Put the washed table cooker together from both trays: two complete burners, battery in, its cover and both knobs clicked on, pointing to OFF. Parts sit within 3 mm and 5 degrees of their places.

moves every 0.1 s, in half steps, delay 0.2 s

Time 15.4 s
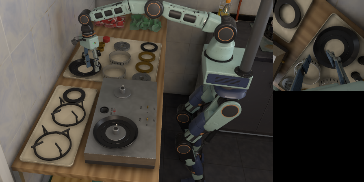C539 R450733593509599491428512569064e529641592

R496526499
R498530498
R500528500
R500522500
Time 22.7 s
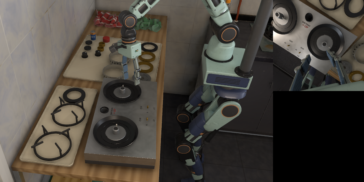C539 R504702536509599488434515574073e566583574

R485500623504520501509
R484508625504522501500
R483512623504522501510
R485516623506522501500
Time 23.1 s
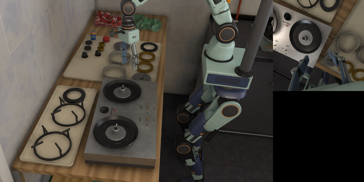C539 R501701563506599489446512583088e569582582

R485518621507524503509
R484522619505524503500
R485526623504524501509
R485528621506524501500
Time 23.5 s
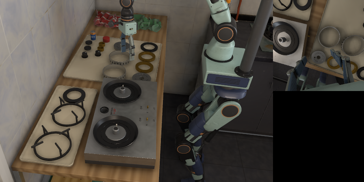C539 R497705590503600492461509592103e567584590

R484530619506524501510
R485532621507524503500
R485534621507522503500
R486534617504520501500
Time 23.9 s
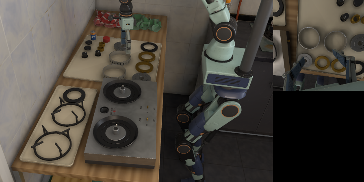C539 R494711617501600494479506598119e561591600

R486538619504520501500
R486542615504518501500
R487544611506514501500
R487544600504512501500
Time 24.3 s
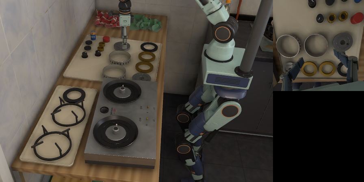C539 R491719643500600497494503600118e555602611

R489544590504510501500
R492542573
R492538553502502502500
R494530532
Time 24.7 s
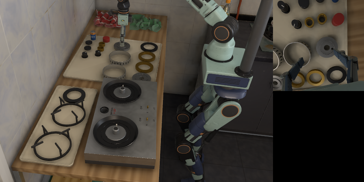C539 R489729664501600499503501600118e550615622

R497524515
R499512504
hold
R500500500
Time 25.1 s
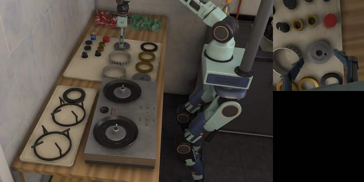C539 R488735670500600500503500600118e549621625

hold
R500502500
R498516500
R496532503
R496534503
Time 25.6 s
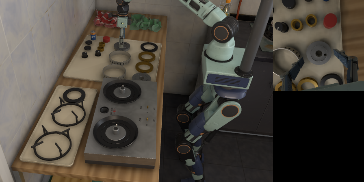C539 R488736670500600500503500600118e549621625

R498526500500500500480
R500514500
hold
hold
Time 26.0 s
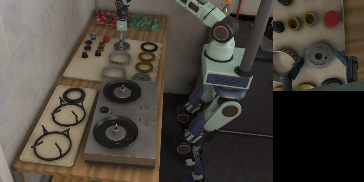C539 R487742670500600500503500600112e547625626

hold
hold
R500496500
R500478500
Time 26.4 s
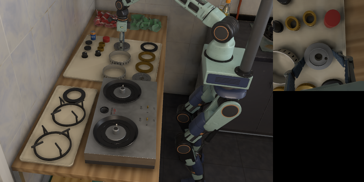C539 R487742671500600500503500600107e547625626

R500458500
R500448500
R501448496
R502450479
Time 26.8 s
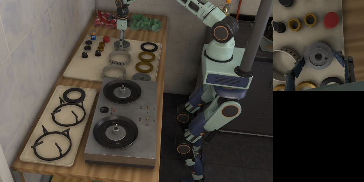C539 R487737671500600500503500600106e549621625

R502456459
R503458432500496500500
R505460409500494498500
R506462393500492498500
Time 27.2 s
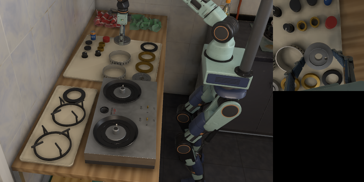C539 R488727664500600500503500600106e551611619

R506466383500490498500
R507470380498490500500
R507472378498488500500
R507474378500488498500
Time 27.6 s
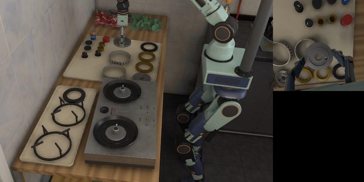C539 R489719641500600501496499600106e555598605

R507476376500486498500
R507478380498486498500
R507480378498486500500
R507482376500486500500
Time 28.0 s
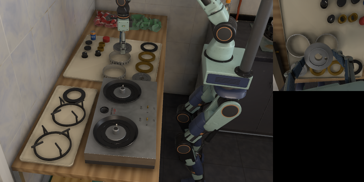C539 R490714614500600501486499599106e559590593

R507484376500486498500
R507486378498486498500
R505486377498486500500
R506488375498486500500
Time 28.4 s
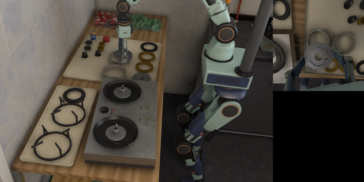C539 R492710587500600501476499597106e562586582

R507492376500488500500
R507494378500490500500
R507498378498490498500
R506502393498492500500
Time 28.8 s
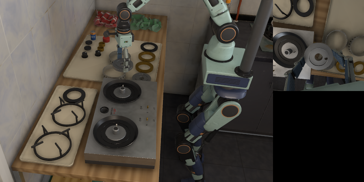C539 R493708560500600501467499594106e563586571

R504506405498494500500
R503512422
R502516438500498500500
R501518463
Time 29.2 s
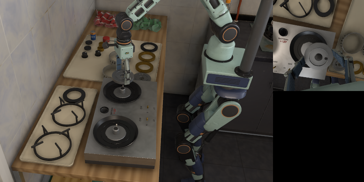C539 R494709537500600500462500592106e561589563

R502516479
R501510494498500500500
hold
hold
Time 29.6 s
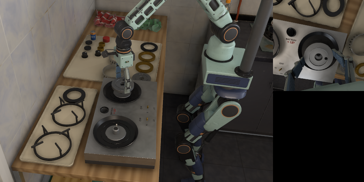C539 R494714529500600500461500592106e559591559

hold
hold
R498502502
R496506503
R496508503
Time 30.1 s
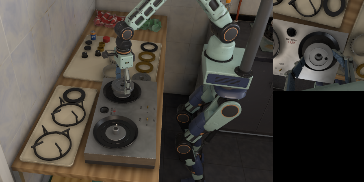C539 R494714529500600500461500592106e559591560

R500508500
R500508500
R500508500
R500508500
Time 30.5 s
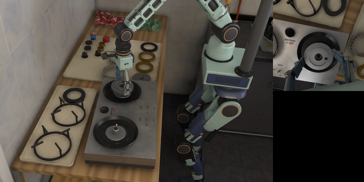C539 R494716530500600500461500592106e558592559

R500508500
R500508500
R500508500
R500508500
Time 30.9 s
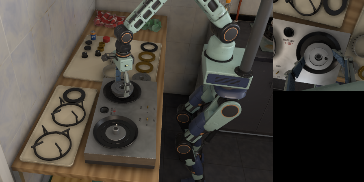C539 R494718530500600500461500592106e557593559

R500508500
R500508500
R500508500
R500508500
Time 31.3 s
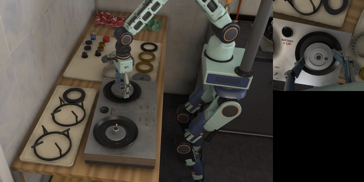C539 R494720530500600500461500592106e556594559

R500508500
hold
hold
R500502500500500500511
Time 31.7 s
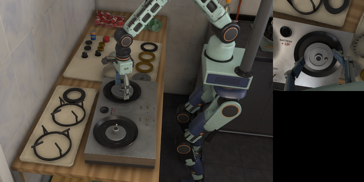C539 R494722530500600500461500592106e555595558

hold
hold
hold
R500496500
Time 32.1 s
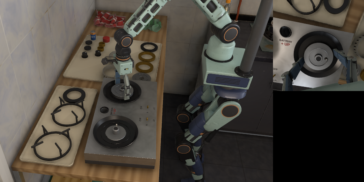C539 R494722530500600500461500592118e555595558

R500482500
R500466502
R498462513
R493470528500502500497
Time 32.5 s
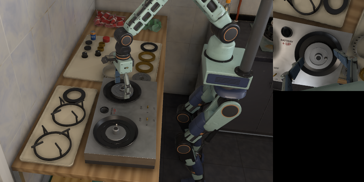C539 R494718530500600500461500592118e557593559

R486476552500508500500
R480482573498514502490
R474486597499520504500
R470490610499524506489
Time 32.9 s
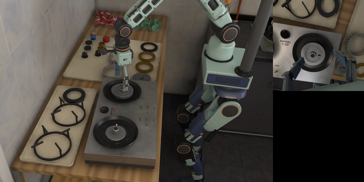C539 R491713540499600500467500594109e559590565

R468496616497528507500
R466500617498532509489
R466502619500536508500
R468504616502538508489
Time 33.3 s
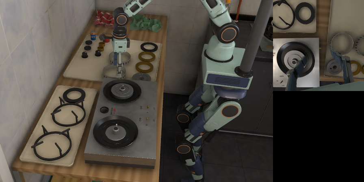C539 R484712565494600499487501599092e559589574

R466506619502540510500
R468508616502540512489
R468508616502542512500
R467510614504542509490
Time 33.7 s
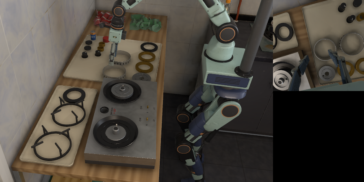C539 R477713591487599502517500599075e557591582

R470512616504542509500
R468514618506542509489
R468516618506540509500
R466518619506538509495
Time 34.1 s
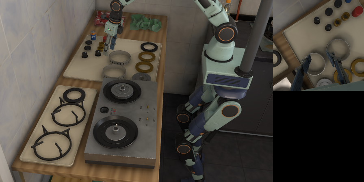C539 R470715617482598510547500588059e552596588

R467518614506536509500
R468520616508536509500
R469524614507532507500
R470526610507526505500
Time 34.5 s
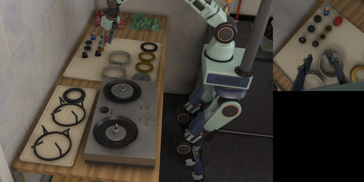C539 R463720643481596519570500571054e544607595

R473528603505522505500
R476530586505516503500
R481530569505510503500
R483530550503506504500
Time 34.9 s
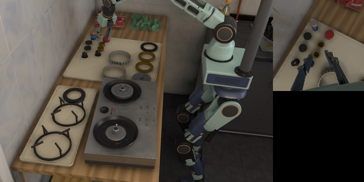C539 R457726665482595526582500558054e538623604

R490524531
R495520515
R497512505
hold
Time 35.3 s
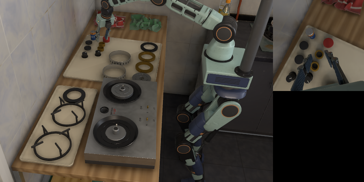C539 R455731673482595527583500556054e536631609

hold
hold
R498516502
R499532504
R499534504
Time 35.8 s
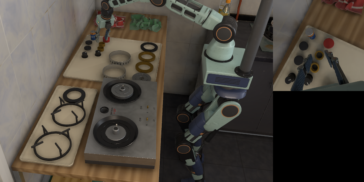C539 R455732673481594527583500556054e536633610

R498524500500500500481
R500514500
hold
R500500500
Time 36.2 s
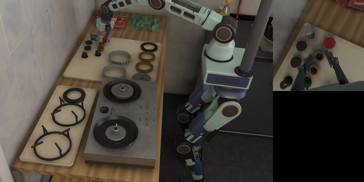C539 R455739673482595527583500556051e535637611

hold
hold
R500496500500500500492
R500478500
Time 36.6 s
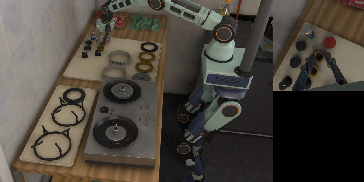C539 R455739673482595527583500556041e535637611

R500460500
R500450498
R503452495
R507456482
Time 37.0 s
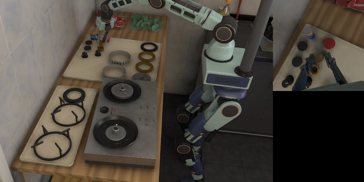C539 R455733673482594527583500556041e536632610

R510460466500498500500
R515462442500494500500
R524464422500492498500
R528464403500490498500
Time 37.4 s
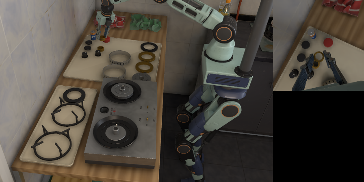C539 R456724668481594527582500557041e539621604

R530466392500490498500
R531470386500488498500e533432426
R532472384500484498500e536438432
R533476386498484498500e540444441
